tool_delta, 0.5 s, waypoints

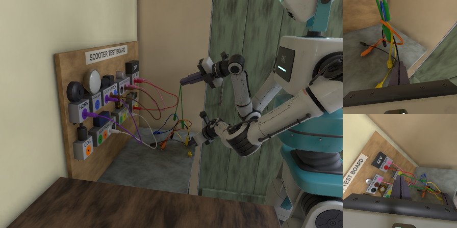R 64 237 1143, -76 40 52, 58 78 24, 2. L 119 557 1177, -38 62 68, 74 -24 63, 2. Base. Camera 1320, 1 33 95, 100 -3 0

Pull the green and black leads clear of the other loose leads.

R488485489505507506499 L500500500500501500498 B500500500
